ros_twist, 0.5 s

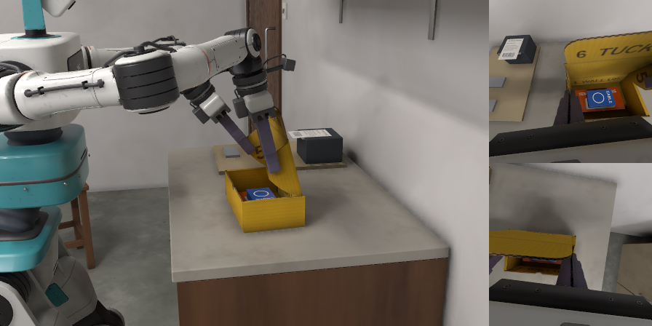R 547 -160 982, 24 1 -97, 2 -100 -1, 2. L 522 28 970, 61 6 -79, 12 -99 1, 2. Base. Camera 342 -1226 1337, 13 94 -31, 99 -14 -2

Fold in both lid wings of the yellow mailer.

right_twist: {linear: {x: -0.046, y: -0.006, z: -0.062}, angular: {x: 0.04, y: -0.80, z: 0.05}}
right_gripper: {position: 0.000}
left_twist: {linear: {x: -0.036, y: 0.001, z: -0.068}, angular: {x: 0.08, y: -0.80, z: -0.07}}
left_gripper: {position: 0.000}
cmd_vel: {linear: {x: 0.000, y: 0.000}, angular: {z: 0.000}}
